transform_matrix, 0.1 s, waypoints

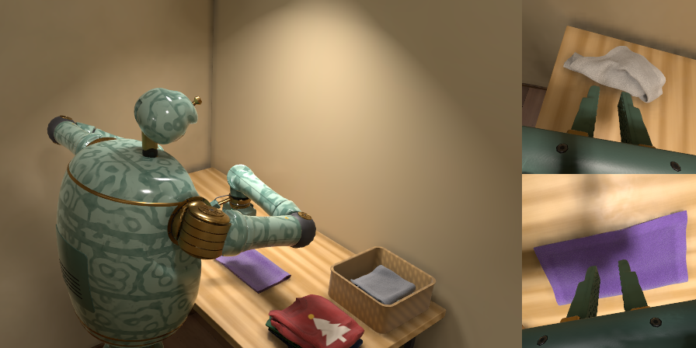R 398 44 122, -1 0 -100, -1 100 0, 24. L 312 544 148, 7 69 -72, 100 -4 6, 24. Base. Camera -548 -1109 1041, 60 68 -42, 76 -64 6
right matrix: -1.000 -0.012 -0.012 0.398 -0.012 1.000 0.004 0.044 0.012 0.004 -1.000 0.122; gripper: 0.024
left matrix: -0.012 0.998 0.066 0.312 0.720 -0.037 0.693 0.544 0.694 0.056 -0.718 0.148; gripper: 0.024
base: 0.000 0.000 0.000

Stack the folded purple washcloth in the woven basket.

right matrix: -1.000 -0.011 -0.013 0.410 -0.011 1.000 0.003 0.046 0.013 0.003 -1.000 0.096; gripper: 0.040
left matrix: -0.016 0.998 0.069 0.311 0.730 -0.036 0.683 0.544 0.684 0.061 -0.727 0.149
base: 0.000 -0.001 0.000
